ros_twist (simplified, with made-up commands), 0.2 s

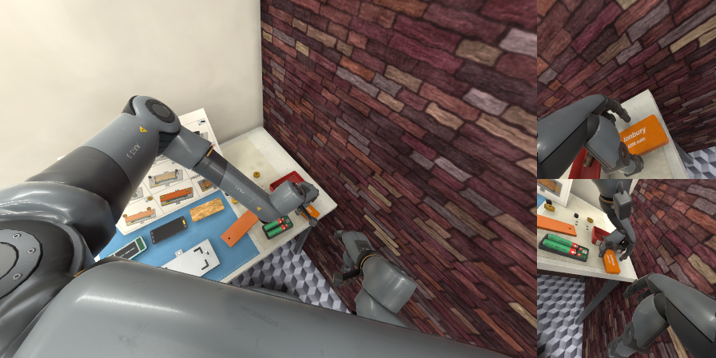R 320 -173 876, 0 0 -100, 99 15 1, 53, tips 16 -1 124, 28 93 125, 6 44 75, -13 40 67. L 470 -47 850, 3 0 -100, -87 49 -2, 40, tips 17 -7 124, 27 -84 125, 6 -44 74, -13 -40 66. Base. Head 12 56. Camera 120 15 1505, 55 12 -83, 21 -98 0

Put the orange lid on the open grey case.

right_twist: {linear: {x: 0.000, y: 0.000, z: 0.000}, angular: {x: 0.00, y: 0.00, z: 0.00}}
right_gripper: {position: 0.052}
right_thumb: {thumb_x: 0.000, thumb_y: 0.000, thumb_z: 0.000}
right_index: {index_x: 0.000, index_y: 0.000, index_z: 0.000}
right_middle: {middle_x: 0.000, middle_y: 0.000, middle_z: 0.000}
right_ring: {ring_x: 0.000, ring_y: 0.000, ring_z: 0.000}
left_twist: {linear: {x: -0.005, y: -0.001, z: -0.056}, angular: {x: 0.00, y: 0.00, z: 0.00}}
left_gripper: {position: 0.039}
left_thumb: {thumb_x: 0.000, thumb_y: -0.008, thumb_z: 0.000}
left_index: {index_x: -0.002, index_y: 0.000, index_z: 0.000}
left_middle: {middle_x: 0.000, middle_y: 0.000, middle_z: -0.002}
left_ring: {ring_x: 0.000, ring_y: 0.004, ring_z: 0.003}
cmd_vel: {linear: {x: 0.000, y: 0.000}, angular: {z: 0.00}}
head: {pan: 0.00, tilt: 0.00}
